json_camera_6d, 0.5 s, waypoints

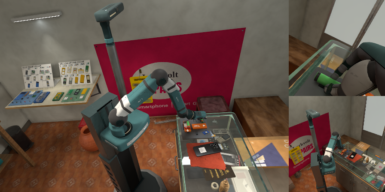R 438 172 1354, 35 48 81, 93 -24 -26, 4, tips 16 32 125, 16 58 126, 7 44 67. Base. Camera 2043, -13 -78 -61
{"arm": {"position": [0.438, 0.172, 1.354], "rotation": [-0.069, -0.845, 0.530, 0.933, -0.242, -0.265], "gripper": 0.004, "thumb": [0.016, 0.032, 0.125], "index": [0.016, 0.058, 0.126], "middle": [0.007, 0.044, 0.067]}, "base": [0.000, 0.000, 0.000]}

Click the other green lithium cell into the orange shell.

{"arm": {"position": [0.433, 0.157, 1.341], "rotation": [-0.070, -0.844, 0.533, 0.933, -0.244, -0.264], "gripper": 0.000, "thumb": [0.016, 0.041, 0.123], "index": [0.017, 0.050, 0.124], "middle": [0.007, 0.045, 0.063]}, "base": [0.000, 0.000, 0.001]}
